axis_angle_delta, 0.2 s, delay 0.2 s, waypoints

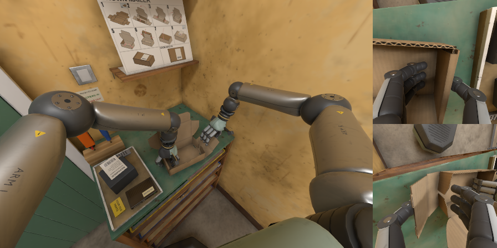R 558 -285 928, -10 43 -90, -28 86 44, 66, tips 0 -43 145, 23 41 147, 0 40 147, -23 40 147. L 519 -26 863, 1 13 -99, -22 97 13, 38, tips 0 30 145, 23 -24 145, 0 -26 146, -23 -27 146. Base. Head -16 41. Camera 135 -26 1466, 72 -21 -66, -28 -96 0

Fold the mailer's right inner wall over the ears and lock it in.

right position: -1.0 4.3 3.8; rotation: -0.13 0.92 0.36 0.2; gripper: 6.5; thumb: 0.0 0.1 0.0; index: 0.0 0.0 0.0; middle: 0.0 0.0 0.0; ring: 0.0 0.0 0.0
left position: -0.1 0.1 -0.7; rotation: 0.94 -0.34 0.08 0.6; gripper: 4.5; thumb: 0.0 0.0 0.0; index: 0.0 -1.4 0.4; middle: 0.0 -0.7 0.3; ring: 0.0 -0.3 0.1
base: 0.0 0.0 -0.1
